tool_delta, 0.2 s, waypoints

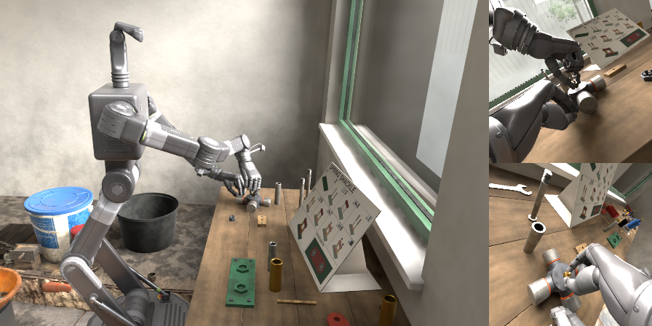R 56 678 1553, 0 100 -1, 47 -1 -88, 2, tips 14 35 124, 16 59 125, 7 45 62, -10 43 56, -22 42 51. L 0 715 1601, 46 83 -32, -83 53 19, 0, tips 14 -40 123, 23 -49 125, 6 -49 125, -10 -41 60, -21 -40 54. Base. Camera 739, 1 33 94, 100 -3 0

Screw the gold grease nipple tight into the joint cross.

R501501498500500477502t501498500i500501500m500500500r500500500l500500500 L501500500500500500500t500497499i500502499m500501500r500500500l500500500 B500500500
